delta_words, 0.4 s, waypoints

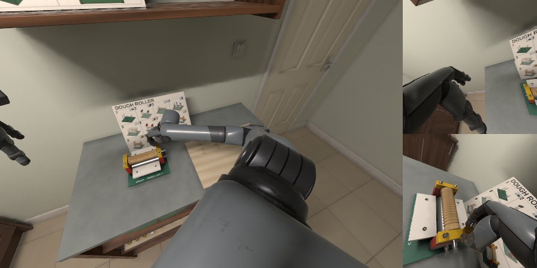R -240 580 463, -1 100 0, -95 -1 32, 21, tips 23 30 122, 25 66 124, 6 68 124, -14 43 57. L -475 280 211, 0 100 0, 80 0 -61, 96, tips 17 13 122, 29 -106 123, 6 -107 125, -18 -107 121. Base. Head -53 47. Camera 711, 0 73 68, 100 0 0

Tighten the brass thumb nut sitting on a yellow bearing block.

R left 1 down 1 near 1 tipaway 0 open 11t494494501i500505501m500503500r500498509 L left 1 near 2 B500500500
